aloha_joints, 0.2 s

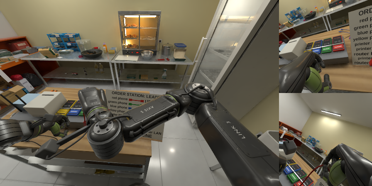R joints 91 -6 -86 120 11 -89 95, 354 229 367, 51 50 -70, 62 35 70, 0, tips 18 37 107, 19 50 108, 7 45 63, -10 43 56, -22 42 51. L joints 51 113 -66 142 54 -44 82, 327 374 197, 10 -23 -97, -91 -42 0, 10, tips 18 -30 106, 18 -65 107, 6 -44 74, -10 -40 66, -21 -39 59. Torso joints 468. Base. Head 4 39. Camera 107 8 629, 78 5 -63, 7 -100 0
[0.882, 1.974, -1.152, 2.482, 0.939, -0.766, 1.429, 0.10, 0.018, -0.030, 0.106, 0.018, -0.065, 0.107, 0.006, -0.044, 0.074, -0.010, -0.040, 0.066, -0.021, -0.039, 0.059, 1.592, -0.103, -1.503, 2.094, 0.186, -1.545, 1.658, 0.00, 0.018, 0.037, 0.107, 0.019, 0.050, 0.108, 0.007, 0.045, 0.063, -0.010, 0.043, 0.056, -0.022, 0.042, 0.051, 0.468, 0.000, 0.000, 0.000, 0.067, 0.680]

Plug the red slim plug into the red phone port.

[0.882, 1.976, -1.153, 2.481, 0.940, -0.762, 1.426, 0.11, 0.018, -0.030, 0.106, 0.018, -0.065, 0.107, 0.006, -0.044, 0.075, -0.010, -0.041, 0.066, -0.022, -0.039, 0.059, 1.592, -0.105, -1.503, 2.092, 0.186, -1.545, 1.658, 0.00, 0.018, 0.042, 0.104, 0.020, 0.045, 0.104, 0.006, 0.044, 0.063, -0.010, 0.042, 0.056, -0.021, 0.041, 0.052, 0.468, 0.000, 0.044, 0.000, 0.067, 0.680]
